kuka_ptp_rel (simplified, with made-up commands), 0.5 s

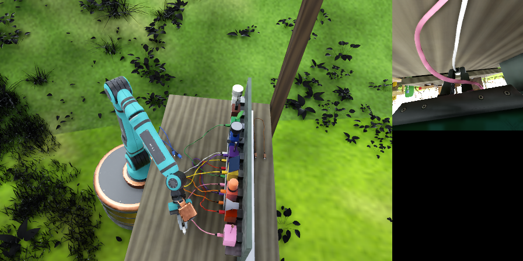R joints 39 -7 124 -50 25 62, 509 -460 878, 33 -68 -65, 89 45 -2, 14. Base. Camera 662 -924 2198, -14 62 -77, 97 23 2

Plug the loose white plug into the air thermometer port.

PTP_REL {A1 7.73, A2 -12.05, A3 6.71, A4 27.64, A5 -1.67, A6 -40.06}
GRIP(0.0)
